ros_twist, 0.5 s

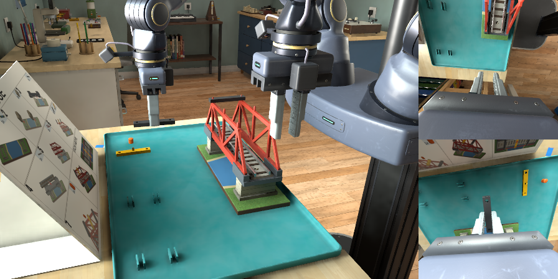R 570 -30 157, 0 0 -100, -5 -100 0, 15. L 398 244 225, 0 0 -100, -100 0 0, 22. Base. Camera 667 700 444, -27 -87 -42, -96 29 1

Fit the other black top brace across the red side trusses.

right_twist: {linear: {x: -0.182, y: 0.112, z: 0.070}, angular: {x: 0.00, y: -0.02, z: 0.03}}
right_gripper: {position: 0.000}
left_twist: {linear: {x: 0.000, y: 0.000, z: 0.000}, angular: {x: 0.00, y: 0.00, z: 0.00}}
left_gripper: {position: 0.022}
cmd_vel: {linear: {x: 0.000, y: 0.000}, angular: {z: 0.000}}
